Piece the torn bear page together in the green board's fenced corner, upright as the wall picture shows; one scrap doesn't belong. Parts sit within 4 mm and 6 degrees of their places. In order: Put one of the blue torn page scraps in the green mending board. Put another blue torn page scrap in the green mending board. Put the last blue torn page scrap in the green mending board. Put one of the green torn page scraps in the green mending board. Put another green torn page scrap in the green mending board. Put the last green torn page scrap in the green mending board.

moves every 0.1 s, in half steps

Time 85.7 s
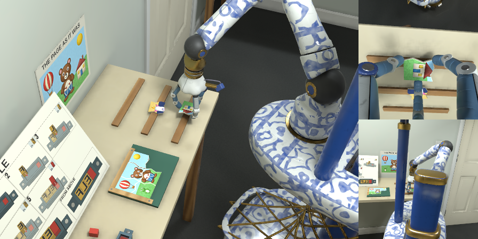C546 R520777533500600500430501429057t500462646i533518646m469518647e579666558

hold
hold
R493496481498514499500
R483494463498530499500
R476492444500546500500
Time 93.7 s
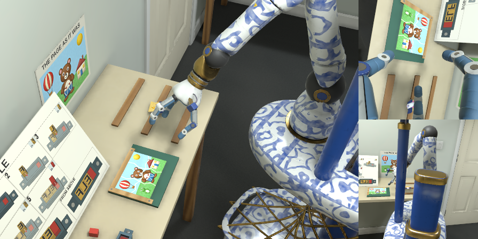C546 R500753492449581472422471555095t500444647i548528647m452528647e587643513

hold
hold
hold
hold
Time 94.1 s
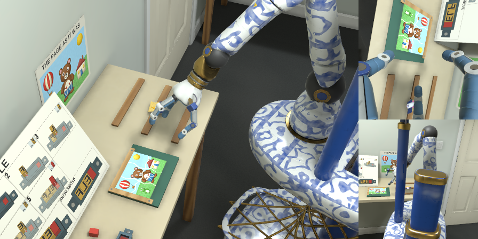C546 R500753492449581472422471555095t500444647i548528647m452528647e587643513

hold
hold
hold
hold
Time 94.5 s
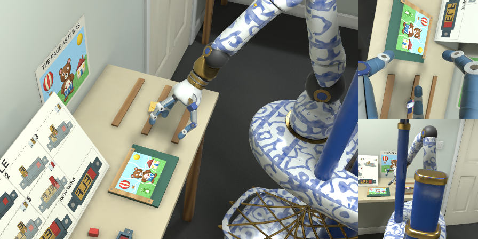C546 R500753492449581472422471555095t500444647i548528647m452528647e587643513

done
